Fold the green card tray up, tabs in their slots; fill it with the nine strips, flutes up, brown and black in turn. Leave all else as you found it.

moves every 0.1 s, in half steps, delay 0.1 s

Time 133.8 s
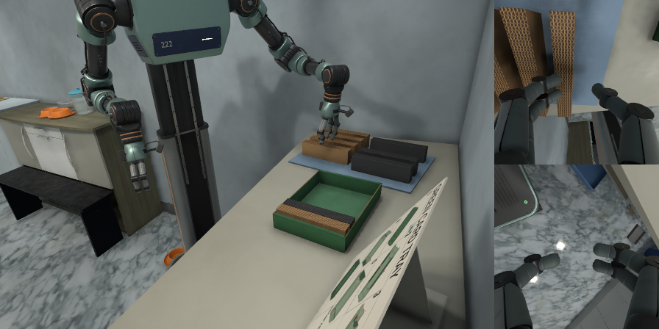C525 R411604452511595471524469408040t500471630i512528631m488528631e358543533 L564607531490599509434501425041t500530646i512472646m488472647e539535597

L505508517
hold
L498498500
L496500499
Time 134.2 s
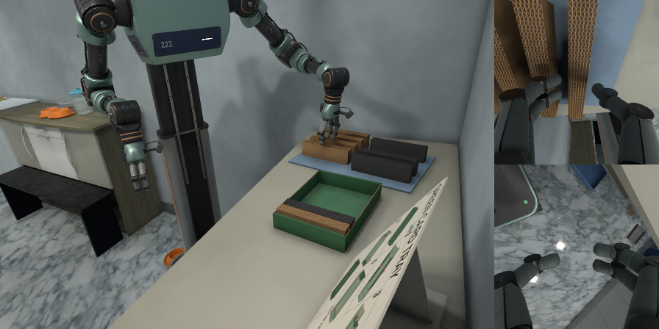C525 R411605452511595471524469408040t500471630i512528631m488528631e358543533 L564608533490599510434501425041t500530646i512472646m488472647e539533598

L494512501
L491522502
L493526503
L496522501t500496500i500504500m500505500
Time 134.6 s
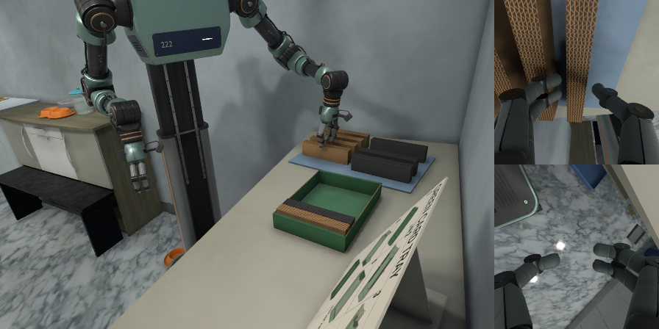C525 R411605452511595471524469408040t500471630i512528631m488528631e358543533 L563612533490599510434501425041t500530646i512472646m488472647e536536597

L498514500t500495500
L498506498t500495500i500504500m500505500
Lt500495500i500504500m500505500
L498500500t500496500i500504500
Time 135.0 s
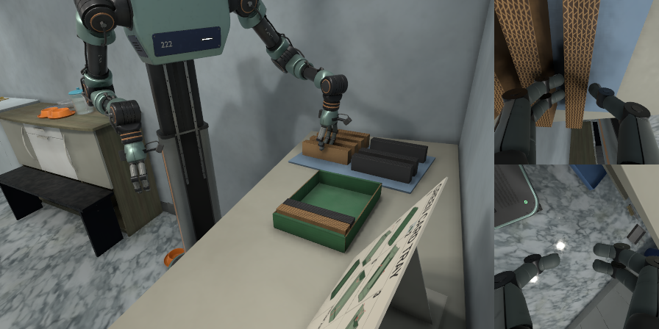C525 R411605452511595471524469408040t500471630i512528631m488528631e358543533 L563614533490599510434501425030t500524646i512476646m488477647e534538596

Lt500498499i500501500m500502499
L500492500t500496498i500502499m500504498
L500452500t500493498i500504499m500506498
L498412498t500492498i500505499
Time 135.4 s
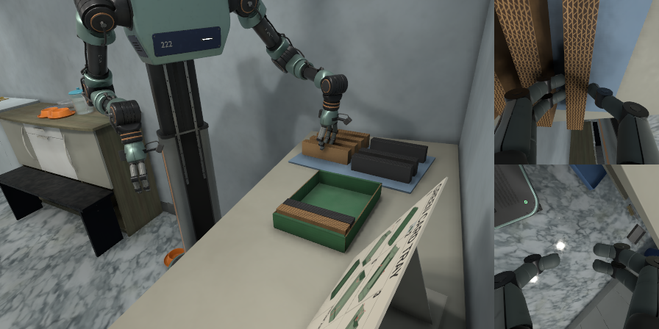C525 R411605452511595471524469408040t500471630i512528631m488528631e358543533 L563610533490599510434501425027t500522645i512478646m488479646e537535598

L493400482500500502500i500505499m500506499
L489410461497498504500i500506499m500507499
L484444432495498505500t500493498
L480480413495498507500m500507498
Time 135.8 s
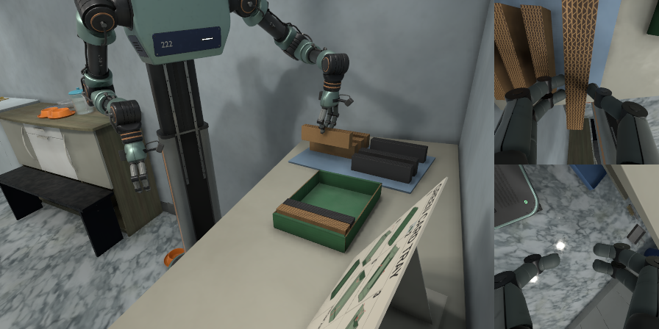C525 R411604452511595471524469408040t500471630i512528631m488528631e358543533 L562593526489599508434499424026t500522645i512478646m488479647e544530596

L474500399494496509500
L473502393495496507500
L472504389495498507500
L472502389495498507500
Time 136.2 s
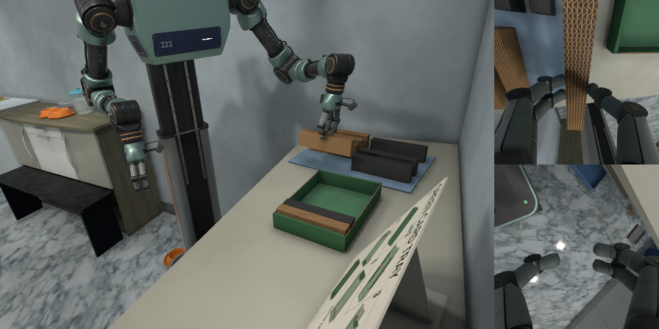C525 R411605452511595471524469408040t500471630i512528631m488528631e358543533 L557594503483598504437492423026t500522645i512479646m488479647e532550571

L473502393495498507500
L473502393493498507500
L474504391492498509500
L474504391492496509500
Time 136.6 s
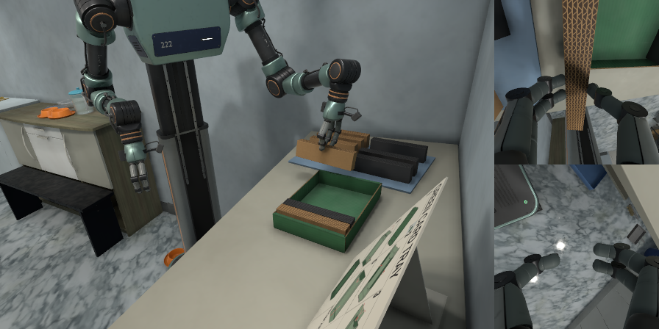C525 R411605452511595471524469408040t500471630i512528631m488528631e358543533 L551595481476597499438485423026t500522645i512479646m488479647e524554547

L474504391493496507500
L475502394493496507500
L475502396493498507500
L475502394491498506500
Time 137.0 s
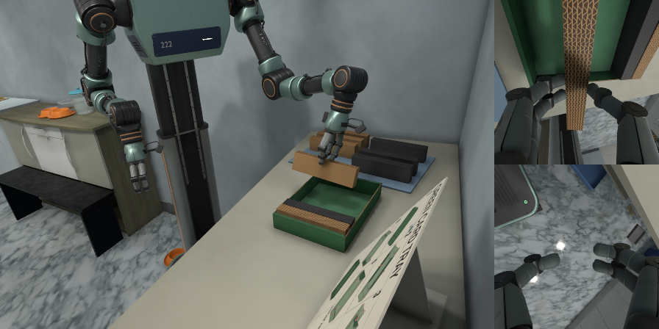C525 R411605452511595471524469408040t500471630i512528631m488528631e358543533 L546596458471595495441478422026t500522645i512479646m488479647e520549527

L473502393491496506500
L475502397493496507500
L483500430495498505500
hold
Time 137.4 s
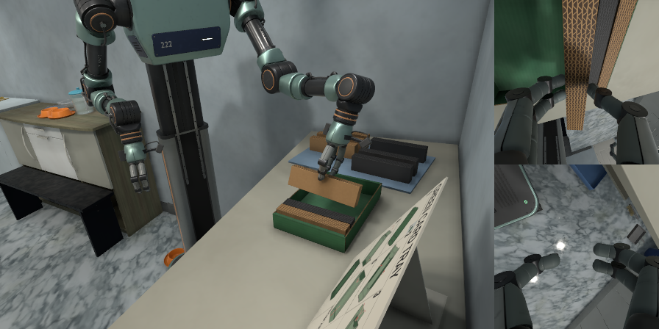C525 R411605452511595471524470408040t500471630i512528631m488528631e358543533 L541597437466594490444471422026t500522645i512479646m488479647e520540512

L500498500
hold
hold
hold
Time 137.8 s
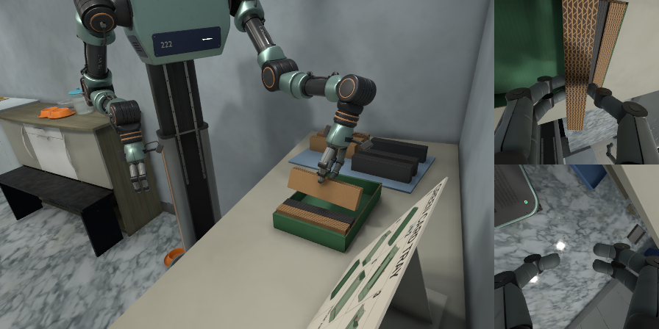C525 R411605452511595471524469408040t500471630i512528631m488528631e358543533 L541597437466594489444471422026t500522645i512479646m488479647e520540512

L500514502498500500500
L501530504498502498500
L501534504
L502528502
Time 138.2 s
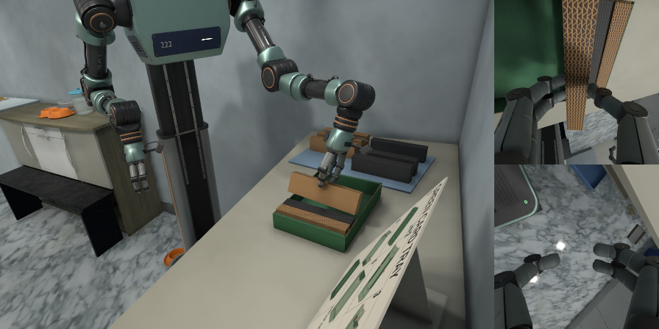C525 R411605452511595471524470408040t500471630i512528631m488528631e358543533 L541602437467594489443471423026t500522645i512479646m488479647e520540512

L500530500496500497500
L498536502495500495500
L493542503493500493500
L491542502494500491500
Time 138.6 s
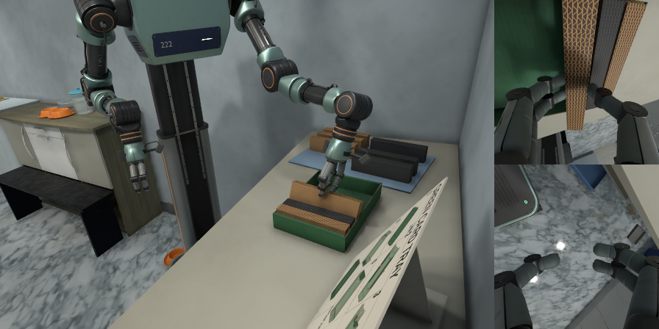C525 R411605452511595471524469408040t500471630i512528631m488528631e358543533 L541610437470594486442471424026t500522645i512479646m488479647e519541513

L490532498
L491522494t500494499i500505499m500505499
L495508493t500498500i500502500m500502500
L497500495t500501500i500499500m500499500
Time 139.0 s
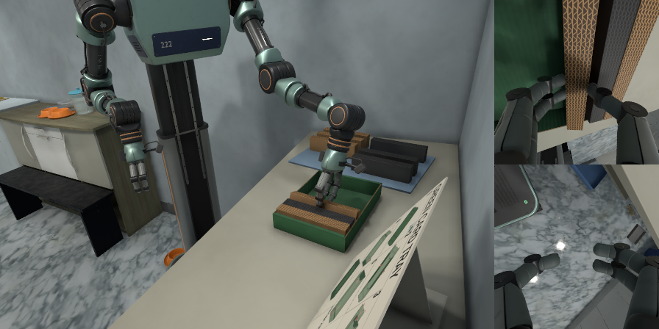C525 R411605452511595471524469408040t500471630i512528631m488528631e358543533 L540615436472595485441471424027t500522646i512479647m488479647e518541512

L496492497t500502500i500498500m500498500
L494488497t500503500i500496500m500496500
L491484492t500504500i500496500m500496500
L486480487t500507500i500494500m500494500
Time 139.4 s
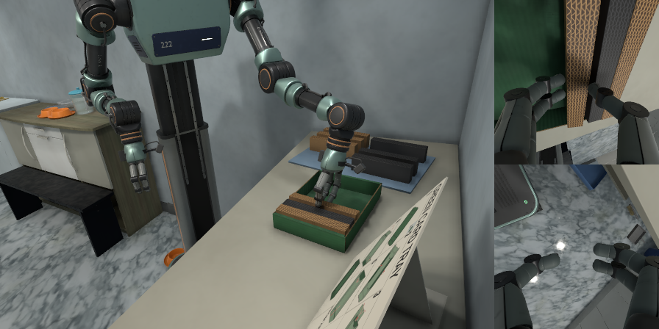C525 R411605452511595471524469408040t500471630i512528631m488528631e358543533 L539613435472595485441471424034t500526646i512475647m488475647e517541511

L492470490t500505500
L498464498
L501474504
hold
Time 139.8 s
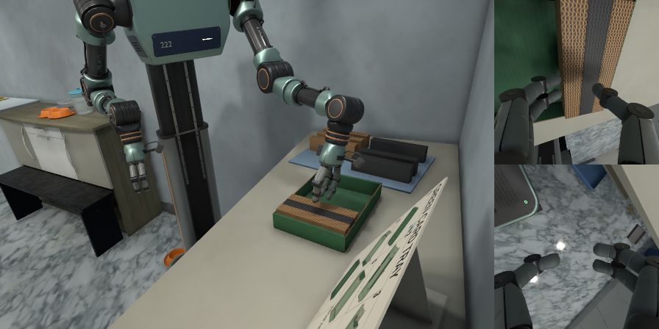C525 R411605452511595471524470408040t500471630i512528631m488528631e358543533 L538608433472595485441471424043t500530646i512471647m488471647e516541511

hold
hold
L517476519500500498500
L537456540501500494500
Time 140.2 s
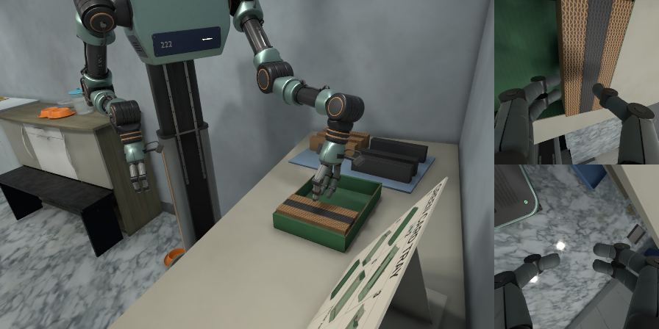C525 R411605452511595471524470408040t500471630i512528631m488528631e358543533 L538607433472595485441471424043t500531646i512471647m488471647e516541511

L559464562501502492500
L571486575501502492500
L576498580501500492500
L575500577502500490500
